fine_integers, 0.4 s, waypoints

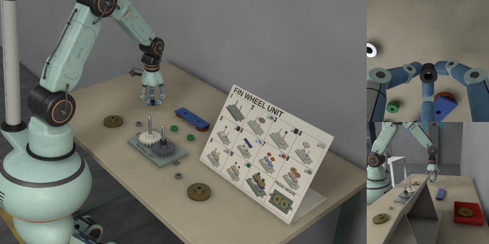R 431 82 910, -1 1 -100, 100 1 -1, 19, tips 0 -17 147, 16 9 146, -14 8 146. Base. Camera -530 -1317 1883, 53 66 -54, 78 -62 1
43068,8227,90990,-22085,-22225,-6,1894,0,-1707,14653,1618,940,14649,-1440,831,14626,0,0,0

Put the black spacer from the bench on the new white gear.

34726,-2614,98991,-22073,-22209,43,441,0,-886,14296,475,339,14107,-456,264,14157,-3,14,2
